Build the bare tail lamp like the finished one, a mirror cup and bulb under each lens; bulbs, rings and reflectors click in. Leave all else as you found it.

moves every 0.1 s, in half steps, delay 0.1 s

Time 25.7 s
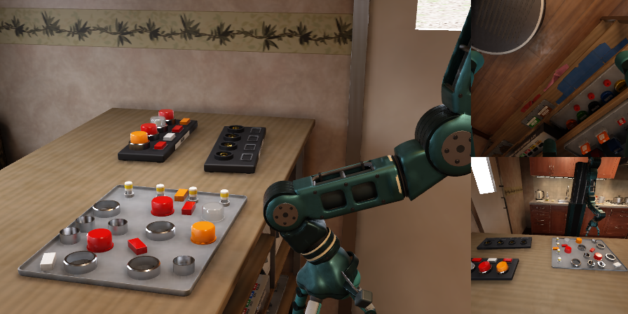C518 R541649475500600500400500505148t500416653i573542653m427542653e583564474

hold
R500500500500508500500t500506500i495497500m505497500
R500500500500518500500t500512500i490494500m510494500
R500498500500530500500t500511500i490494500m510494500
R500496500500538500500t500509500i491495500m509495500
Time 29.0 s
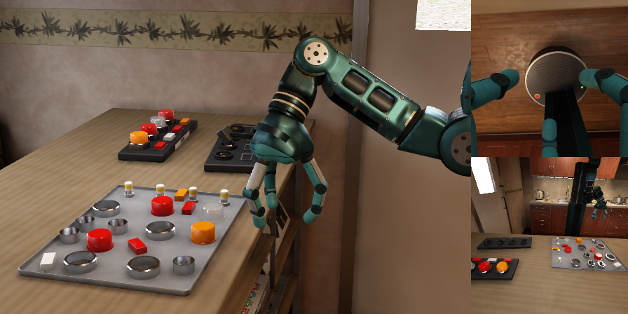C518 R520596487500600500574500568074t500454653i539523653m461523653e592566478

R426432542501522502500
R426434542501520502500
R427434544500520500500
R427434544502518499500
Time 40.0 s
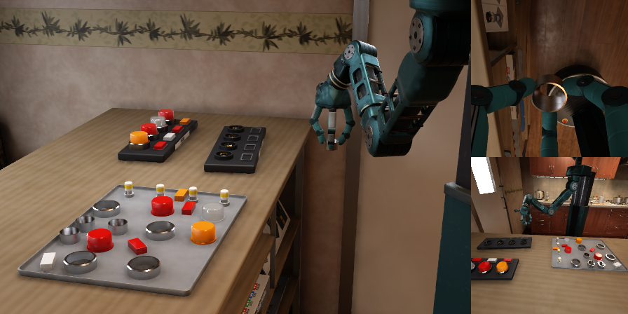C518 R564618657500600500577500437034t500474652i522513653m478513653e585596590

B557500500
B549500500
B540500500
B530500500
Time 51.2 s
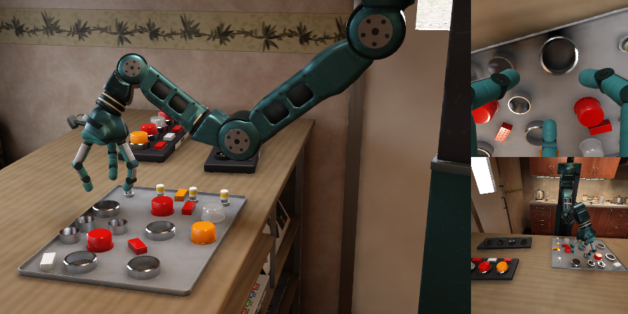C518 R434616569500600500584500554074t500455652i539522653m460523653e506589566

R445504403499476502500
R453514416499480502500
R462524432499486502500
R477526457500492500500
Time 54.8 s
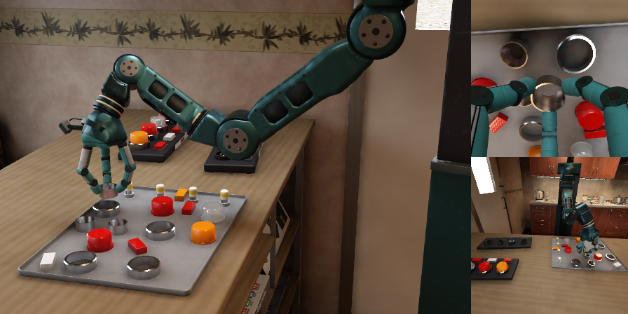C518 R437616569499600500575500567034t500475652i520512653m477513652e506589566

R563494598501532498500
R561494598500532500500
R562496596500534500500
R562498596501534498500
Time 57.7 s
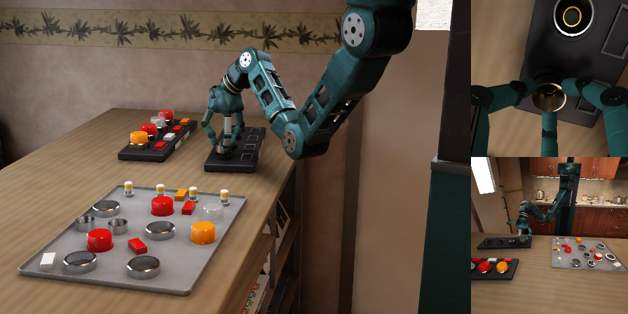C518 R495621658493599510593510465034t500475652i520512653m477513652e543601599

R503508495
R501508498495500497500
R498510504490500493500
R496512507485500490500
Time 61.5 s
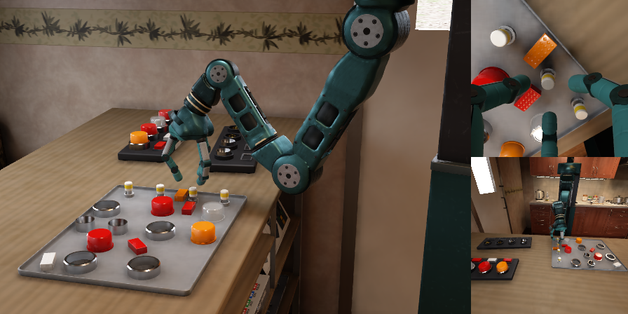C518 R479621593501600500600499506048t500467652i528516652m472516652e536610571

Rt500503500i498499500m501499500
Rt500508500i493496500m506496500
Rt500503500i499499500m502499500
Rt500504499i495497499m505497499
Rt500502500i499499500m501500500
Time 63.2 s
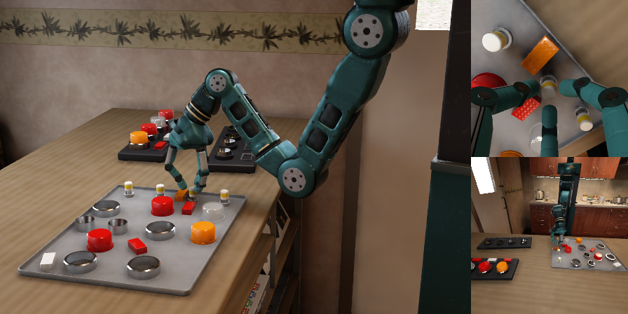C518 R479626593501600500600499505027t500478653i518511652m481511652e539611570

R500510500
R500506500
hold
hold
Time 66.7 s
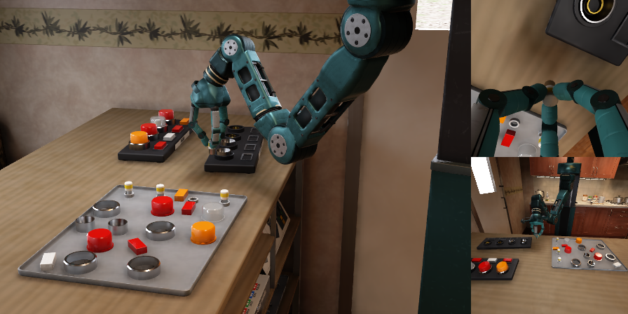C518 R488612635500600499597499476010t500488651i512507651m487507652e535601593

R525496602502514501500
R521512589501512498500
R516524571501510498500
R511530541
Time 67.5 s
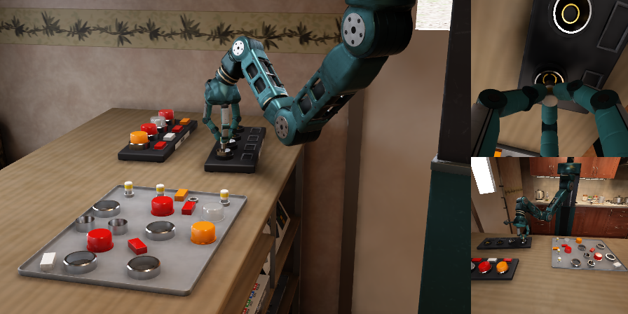C518 R494617659501600500593499464010t500488651i512507651m487507652e539594605

hold
R500506500496500498500
R500514500492500498500
R499518502
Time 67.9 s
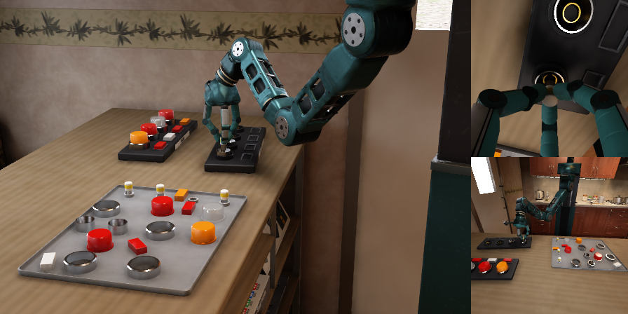C518 R494618659501600498593498464010t500488651i512507651m487507652e539594605

R499518502
R500516500t500536472i457477454m544475451
R501514498i457477454
R500514500i457477454
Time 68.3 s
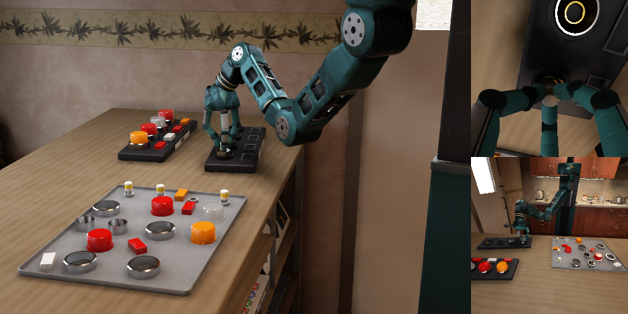C518 R494621659501600496593497464010t500488651i512507651m487507652e539594605

R499510502i457477454
R500504500i457477454
R500502500i457477454
Ri457477454
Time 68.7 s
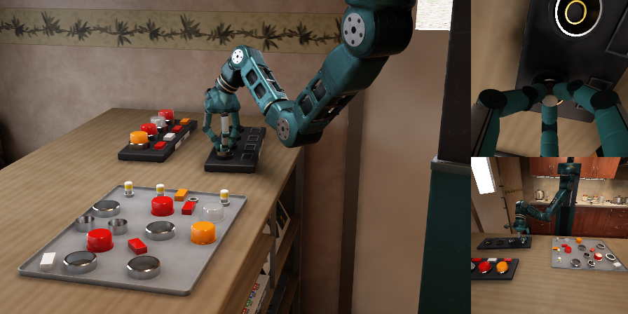C518 R494623659501600496593497464010t500488651i512507651m487507652e540595604

Ri457477454m544475450
R500504500i457477454
R500514500i457477454
R500526500i457477454
R500534500i457477454m544475451
R500540500t500536471m543475454
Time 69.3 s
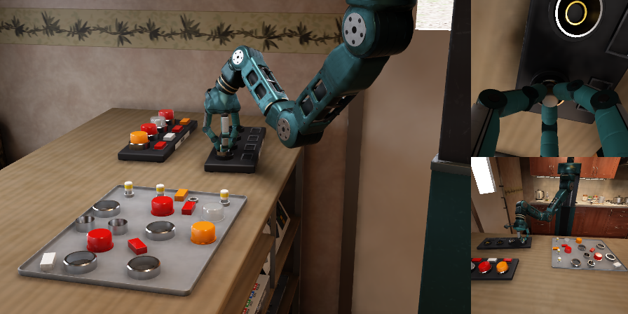C518 R494623659501600497593498464010t500488651i512507651m487507651e540595604

R500540500
R500538500
R499526502
R499510502
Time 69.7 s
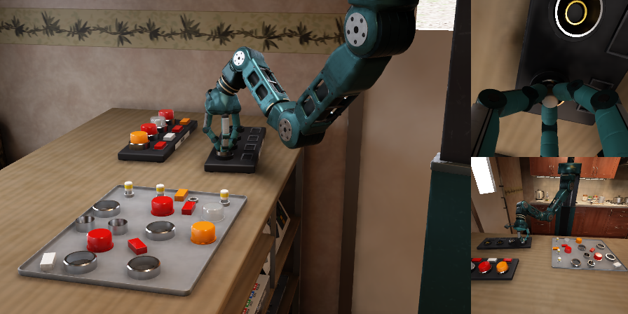C518 R494624659500600498593499464010t500488651i511507650m487507651e540595604

R498502499
R498496499
R500494500
hold
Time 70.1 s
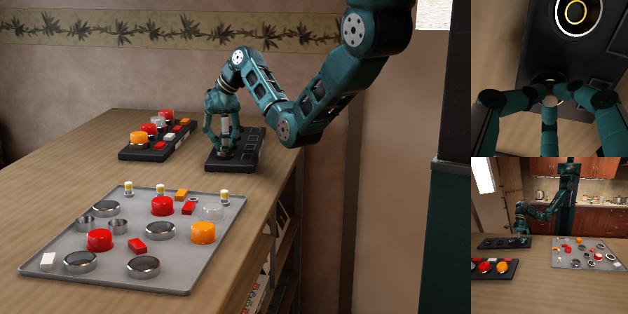C518 R494623659502600496593497464010t500488651i511507651m487507651e540595604

hold
R500496500500500500500t500520488i474485481m527485481
R499498502t500499500i499500500m501500500
Ri501500500m499500500
Rt500499500
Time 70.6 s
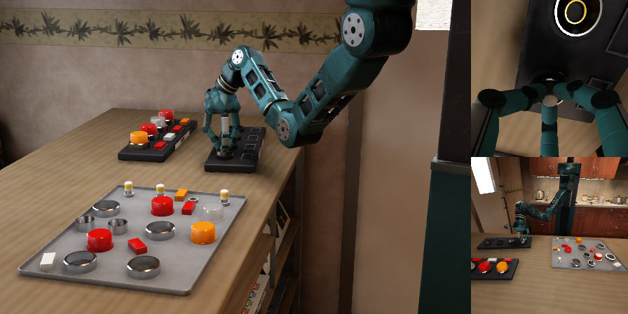C518 R494623659502600496593497464012t500487651i512507651m486508652e540595604

Rt500499499i501500499m500500499
R498498499t500498499i501501499m499501499
R500494500t500494500i504502500m497502499
R500488500t500493502i505503501m496502500
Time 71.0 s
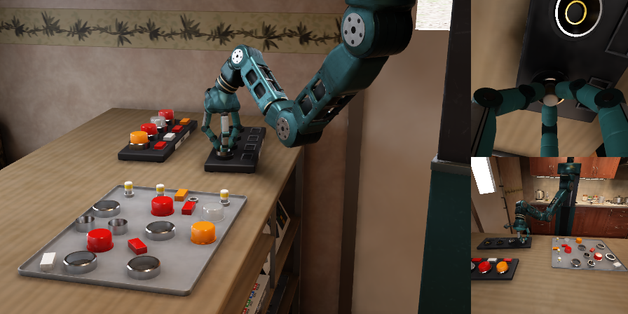C518 R494623659502600496593497465017t500485651i515508651m484509652e540595604

R500478500
R498468495m499501501
R488460479500494500500
R475458456500490500500
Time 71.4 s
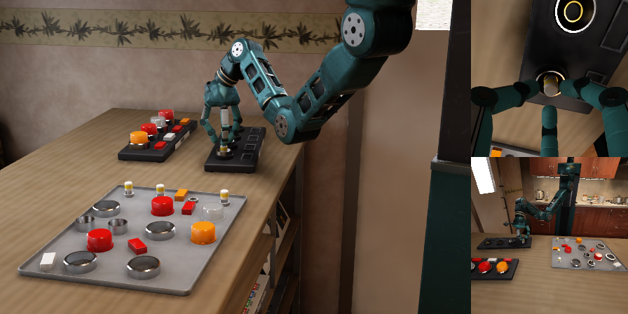C518 R494617658501600496594497465027t500479652i519511652m481511652e539593605

R460470433500486500500
R453486416500482500500
R448498407502478501500
R448504407502478501500
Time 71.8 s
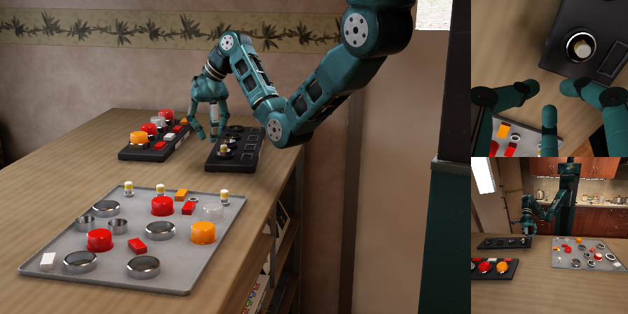C518 R485612643502600497597498476027t500478653i519511652m481511653e534594601

R447506409500478500500
R447506409500478500500
R447506409502476501500
R447506409501476503500
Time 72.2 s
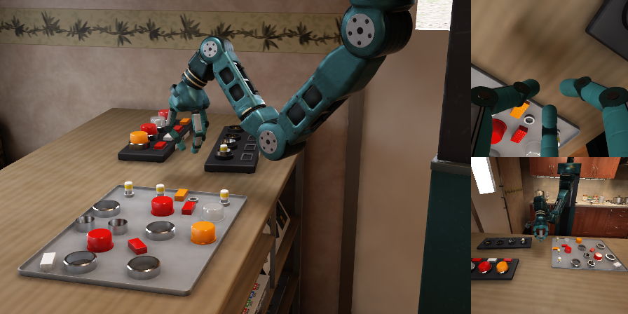C518 R474613624502600499600498492027t500478653i519511652m481511653e529598591

R447508409499476502500
R450512412499478502500
R456520422501480503500
R465528440501484503500
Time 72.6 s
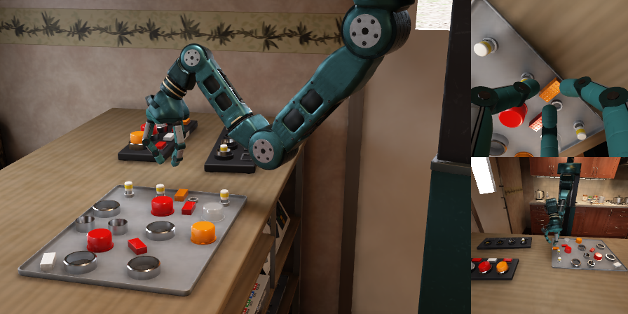C518 R463615605501600500600499509027t500478653i519511652m481511653e524600582

R479528462500490500500
R489524481
R496514494
R498504499499500502500
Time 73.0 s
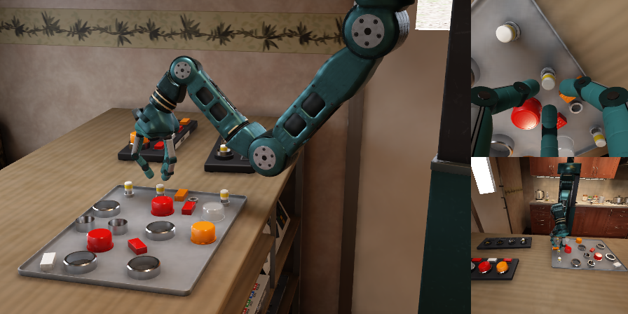C518 R459621598501600500599499516027t500478653i519511652m481511653e524602576

hold
hold
R502510501
R502520501
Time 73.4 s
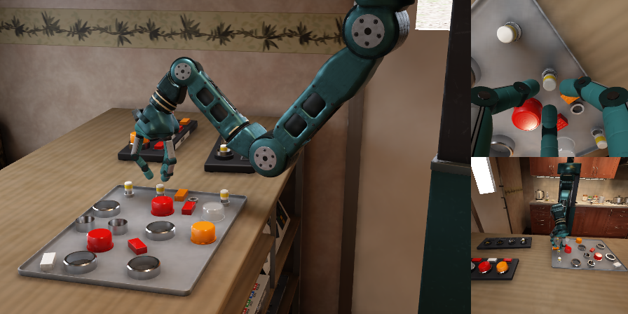C518 R459621598500600500599500516027t500478653i519511652m481511653e524602576

R503526499
R500526500
R500522500
R500516500
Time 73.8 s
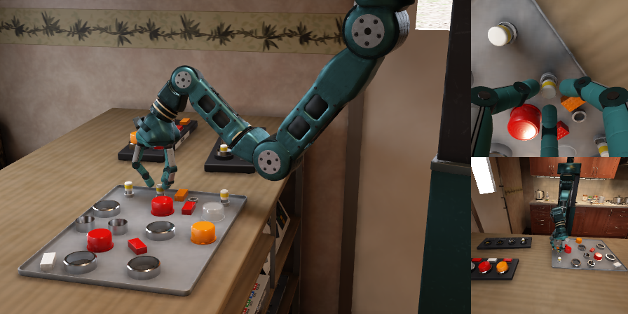C518 R459626598500600500599500516027t500478653i519511652m481511653e526603575

R500510500
R500506500
hold
hold
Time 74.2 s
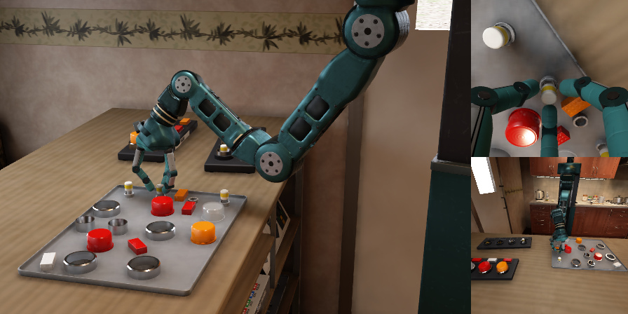C518 R459628598500600500599500516027t500478653i519511652m481511653e527604575

hold
Rt500505500i496498500m505497500
hold
Rt500505500i496498500m505497500
Rt500505500i496498500m505497500
Rt500505500i496498500m505497500
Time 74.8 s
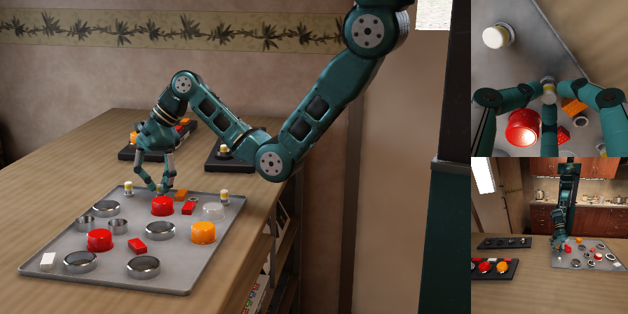C518 R459628598500600500599500516018t500483653i516509652m485509653e527604575

Rt500501500i496498500m501499500
Rt500509495i490494494m512493493
Rt500524485i471483478m530483476
Rt500535474i460477460m541476458
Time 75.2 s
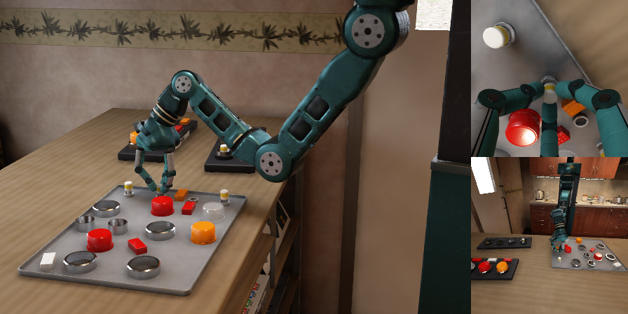C518 R459628598500600500599500516014t500485653i514508653m487508653e527604575

Rt500530479i465480469m536479467
Rt500528481i466481471m534480470
hold
hold
R500494500
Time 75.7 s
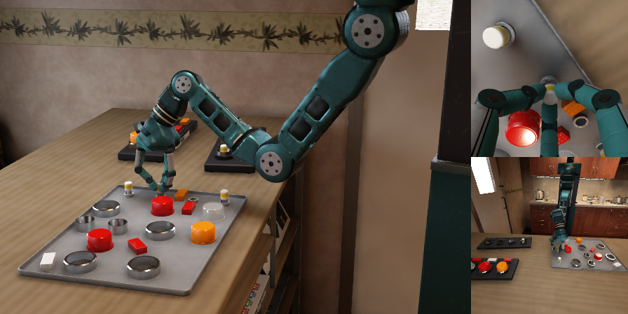C518 R459628598500600500599500516011t500487651i513507651m488507652e527604575

R500488500
R500478500
R501468503
R506460514500502500500
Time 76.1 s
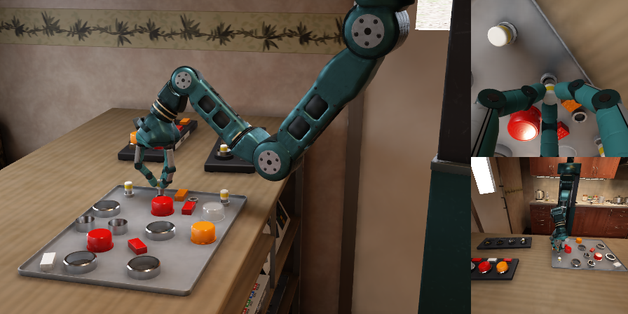C518 R459625598500600500599500516011t500487651i513507651m488507652e526604575

R514458530500508500500
R525460553500514500500
R534466575500518500500
R540472589500522500500
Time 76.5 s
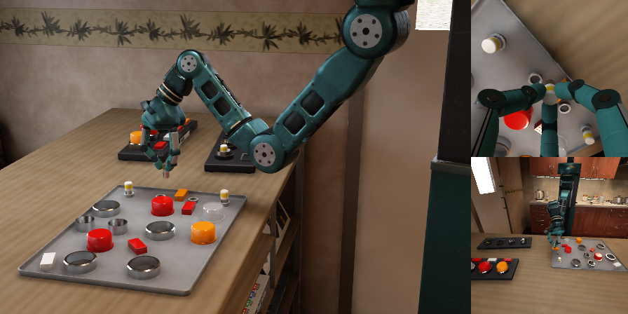C518 R463616606500600500600500509011t500487651i513507651m488507652e524601580

R546478597501524498500
R546480601501524498500
R546482601500524500500
R546480601500524500500
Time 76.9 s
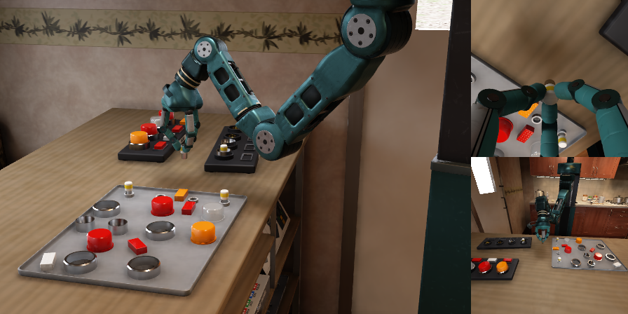C518 R472612627500600500600500491011t500487651i513507651m488507652e527597590

R546480599500522500500
R545480598501522498500
R546482601503522499500
R546488601502520501500
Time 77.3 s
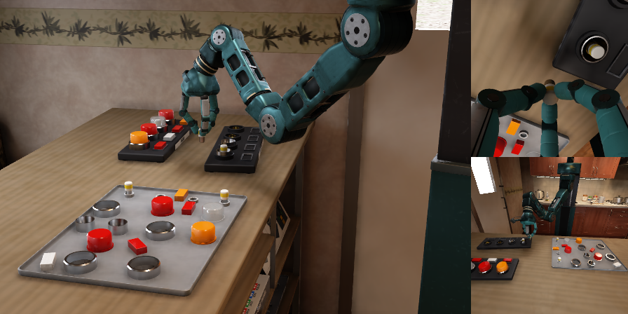C518 R482607648500600500597500475011t500487651i513507651m488507652e530592601

R546494601500520500500
R546506599500520500500t500529480i464480467m536479467
R545518594502518501500t500532477i461478462m539478462
R537534579502514501500t500535473i458476456m542476455
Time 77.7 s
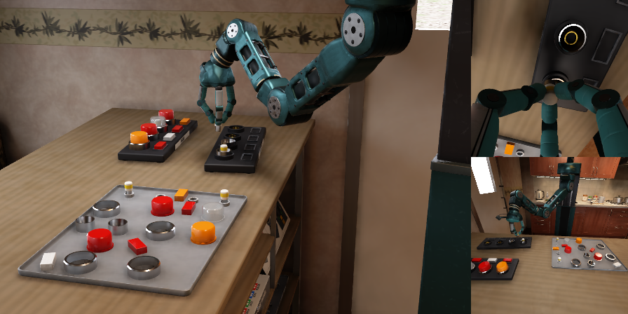C518 R492608669500600499592500461011t500487651i513507651m488507652e535584612

R526542560503510499500t500537471i457475453m543475452
R516540535
R506530514502502501500
R501516503t500535473i459476456m542476456
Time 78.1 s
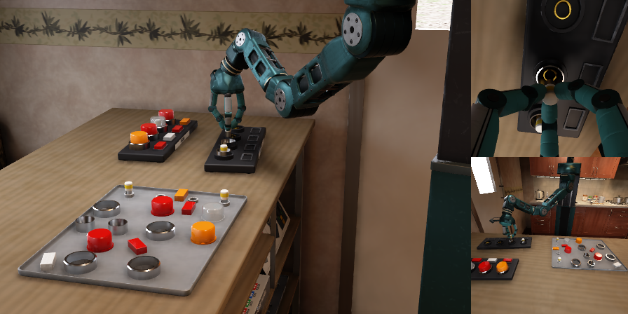C518 R497615680500600500589500455010t500487651i513507651m489507651e539581617

Rt500530479i463479465m538479465
Rt500527483i466481471m534481471
R498500499
Rt500527482
hold
R501504498
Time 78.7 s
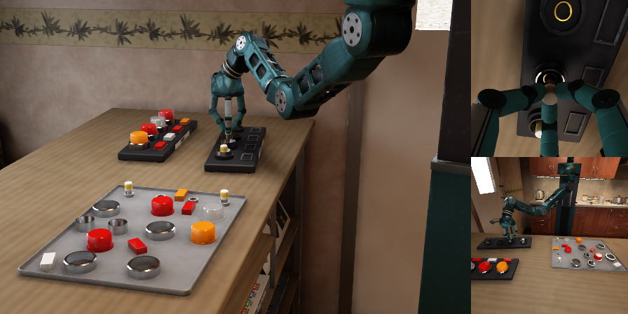C518 R497617680500600500589500455011t500487651i513507651m489507652e539582617

R499510497
R498516499
R498518499
R500518500
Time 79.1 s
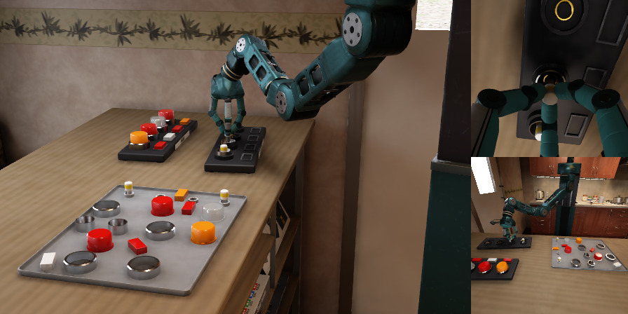C518 R497619680500600500589500455011t500487651i513507651m489507652e539583616

R500518500
R500514500
R500514500t500529480i464480467m536480467
Rt500527482i466481470m534481470
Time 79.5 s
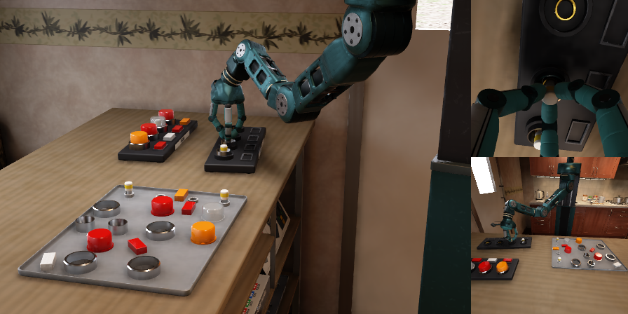C518 R497622680500600500589500455011t500487651i513507651m489507652e540584615

Ri466481470
R500502500t500531479i462479465m538479465
Rt500527482i466481470m534481470
Rt500529481i464480468m536480468
R500510500t500534475i459477459m541477459
R500524500t500537471i457476452m543476452
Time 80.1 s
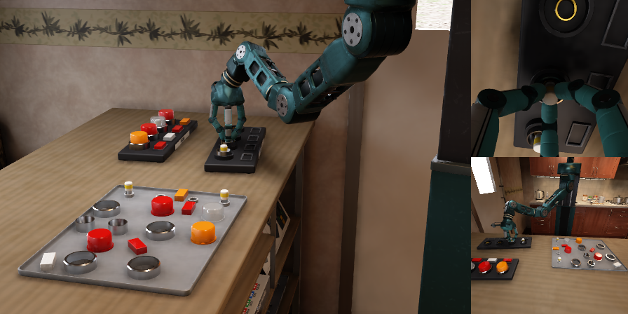C518 R497623680500600500589500455011t500487651i513507651m489507652e540584615

R500536500m543476453
R500544500i457476453
R500548500t500537471i458476455m543475453
hold
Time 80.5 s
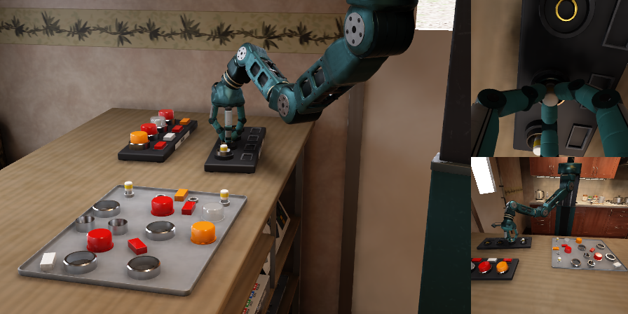C518 R497623680499600502589502455010t500488651i512507650m489507651e540584615

R500538500
R500520500
R499508502
R499500502
